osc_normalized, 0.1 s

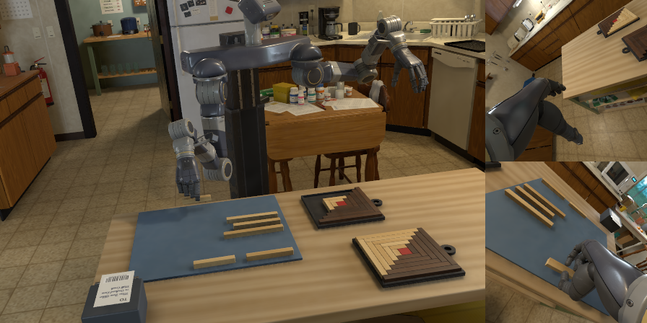R 356 -397 44, 1 4 -100, 96 -28 0, 4, tips 18 33 107, 18 59 108, 6 44 66, -10 40 60, -21 41 54. L 393 432 284, 0 0 -100, -100 0 0, 96, tips 15 12 123, 21 -106 124, 4 -106 125, -13 -107 122, -28 -104 102. Base. Camera 1614 -761 696, -85 36 -38, 42 90 -8

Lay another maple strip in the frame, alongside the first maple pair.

[0.084, 0.115, 0.020, 0.000, -0.001, 0.149, 0.99, 0.000, 0.000, 0.000, 0.000, 0.000, 0.000, 0.000, 0.000, 0.000, 0.000, 0.000, 0.000, 0.000, 0.000, 0.000, 0.000, 0.000, 0.000, 0.000, 0.000, 0.000, -1.00, 0.000, 0.000, 0.000, 0.000, 0.000, 0.000, 0.000, 0.000, 0.000, 0.000, 0.000, 0.000, 0.000, 0.000, 0.000, 0.000, 0.000, 0.000]
